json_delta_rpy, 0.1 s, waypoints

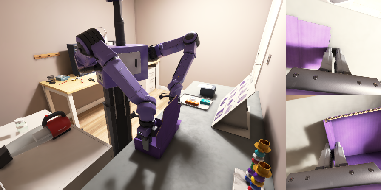R 531 -145 49, 0 0 -100, -41 91 0, 13. L 381 182 13, -2 4 -100, -41 91 4, 12. Base. Camera 945 -444 535, -76 51 -41, 57 82 -2

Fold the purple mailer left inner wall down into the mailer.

{"right": {"position": {"x": 0.0, "y": 0.5, "z": -0.3}, "rotation": {"roll": 0.1, "pitch": 0.1, "yaw": 0.0}, "grip": 0.07}, "left": {"position": {"x": 2.2, "y": -4.0, "z": 25.3}, "rotation": {"roll": -0.3, "pitch": -0.2, "yaw": 0.0}, "grip": 0.16}, "base": {"forward": 0.1, "left": 0.0, "turn_left": 0.0}}
